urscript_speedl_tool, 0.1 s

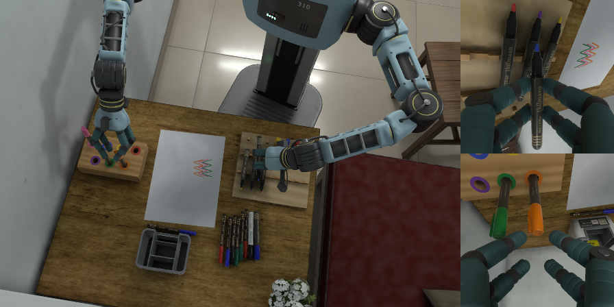R -269 1060 430, -8 81 -59, 97 -7 -22, 23, tips 18 -19 131, 19 20 131, -19 16 130, -19 -16 130. L 137 1156 449, -47 84 26, -88 -46 -11, 6, tips 19 11 129, 19 -12 131, -19 -11 131, -19 11 130. Base. Camera 1235, 4 93 38, 100 -4 0

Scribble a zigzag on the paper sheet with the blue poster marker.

speedl(in_tool([0.040, 0.046, -0.042, -0.15, 0.27, -0.67]), a=5) # right
rq_move(199) # right
set_thumb([0.000, -0.016, -0.003]) # right
set_index([0.000, 0.000, 0.000]) # right
set_middle([0.000, 0.000, 0.000]) # right
set_ring([0.000, -0.010, 0.001]) # right
speedl(in_tool([-0.037, 0.056, 0.034, -0.19, -0.23, -0.36]), a=5) # left
rq_move(255) # left
set_thumb([0.000, 0.000, 0.000]) # left
set_index([0.000, 0.000, 0.000]) # left
set_middle([0.000, 0.000, 0.000]) # left
set_ring([0.000, 0.000, 0.000]) # left
set_base([0.000, 0.000, 0.00])
